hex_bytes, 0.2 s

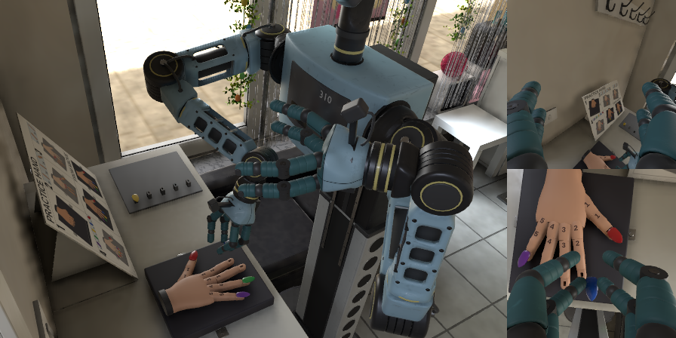R -26 808 708, -34 91 -23, -58 -1 82, 24, tips 19 -20 131, 19 20 131, -19 14 132, -19 -14 132. L 35 353 478, -93 10 34, 33 -11 94, 112, tips 19 66 131, 19 -66 131, -19 -66 131, -19 66 131. Base. Camera 1804, 4 63 77, 100 -6 0

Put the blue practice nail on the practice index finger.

7AA7A78DE8277FA799C8A800800800800800800800800800800800800800800800800800800000800800800800800800800800800800800800800800800
